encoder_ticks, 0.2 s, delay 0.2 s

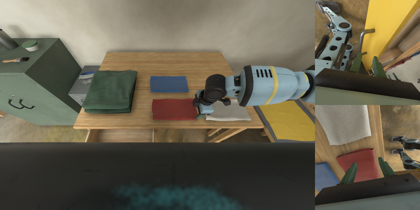R joints 111 46 -114 115 75 -68 -18, 434 -212 856, 7 0 -100, -100 -1 -7, 62. L joints 36 78 -123 134 -75 -48 44, 69 235 757, 47 -51 -72, 84 1 54, 32. Torso joints 452. Base. Head 0 57. Camera 156 0 1353, 54 0 -84, 0 -100 0
3315,2571,756,3361,2906,1277,1848,62,2462,2931,645,3573,1199,1499,2544,32,452,0,0,2048,2048,2701

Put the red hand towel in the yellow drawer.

3316,2571,757,3361,2906,1277,1848,62,2546,3001,694,3627,1322,1671,2525,62,452,0,0,2048,2048,2701
